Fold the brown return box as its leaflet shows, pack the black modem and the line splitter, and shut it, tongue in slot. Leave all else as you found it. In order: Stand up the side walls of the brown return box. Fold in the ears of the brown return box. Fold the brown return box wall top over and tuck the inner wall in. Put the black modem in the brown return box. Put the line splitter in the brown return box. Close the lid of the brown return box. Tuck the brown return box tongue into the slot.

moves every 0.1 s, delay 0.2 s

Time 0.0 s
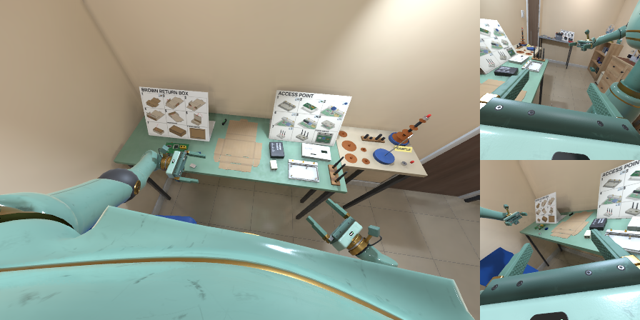C557 R572649292442510581581513557110e587602190 L459648334599507486486506401110e420596290

hold
L500499500501500500500
L500498503504501501500
L501496508509503503500
L501493515516505505500
L503490520522507507500
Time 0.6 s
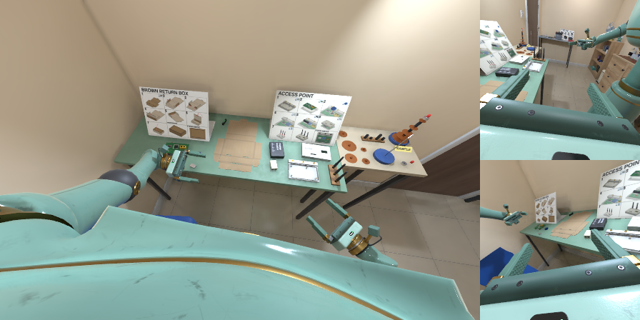C557 R572649292442510581581513557110e587602191 L459648335599508485485509402110e420596290

L505487524528510508500e496493507
L508484528534513509500e494490510
L512479530540517510500e495489510
L516474530546522509500e495488511
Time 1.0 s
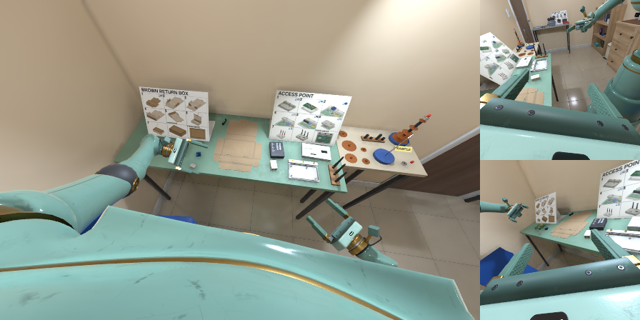C557 R572649292442510581581513557110e587602191 L461643344595525479471540413110e420594293

L520470527551528509500e495486512
L522466524555535509500e494482515
L522461519556543508500e495478517
L521460514556549509500e494476518
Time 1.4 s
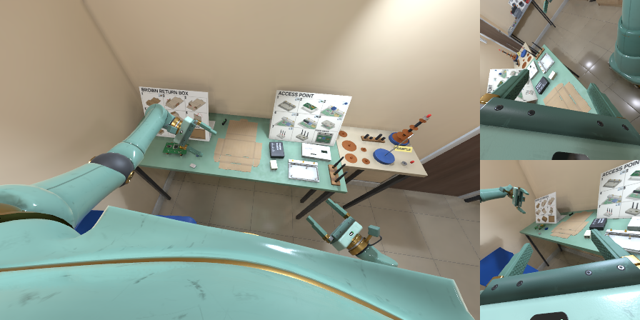C557 R572649292442510581581513557110e587602190 L468632355581554475441576473110e418589297

L522461509555553509500e493475517
L522464503552557509500e493473516
L521466496549560511500e493473514
L519470491545560512500e493474512
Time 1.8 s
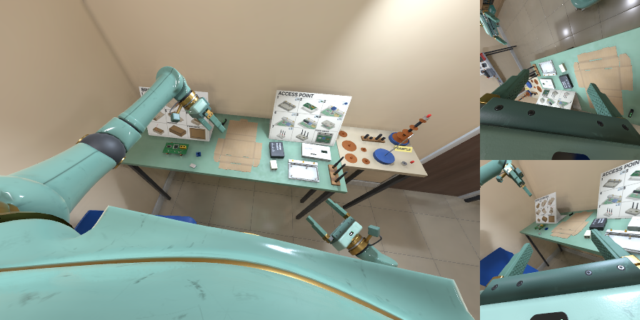C557 R572649292442510581581513557110e587602190 L478616361554582483452547574110e415579305

L517475486540560512500e492474511
L515480482535560513500e492474509
L511485478531557514500e492476507
L509488476527554514500e493477506
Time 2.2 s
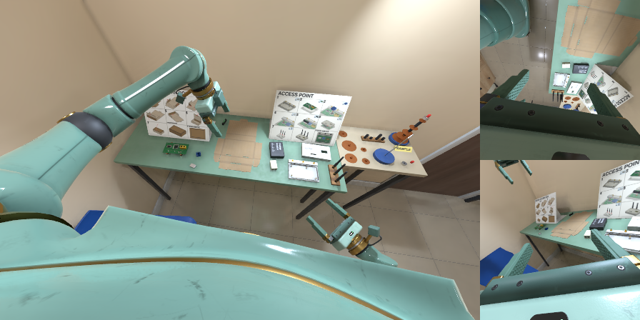C557 R572649292442510581581513557110e587602191 L485604356531595505531485594110e412568310

L506492475522549514500e492480504
L503494475519544513500e494482503
L501497476515539512500e494484502
L500498479512532510500e494487501
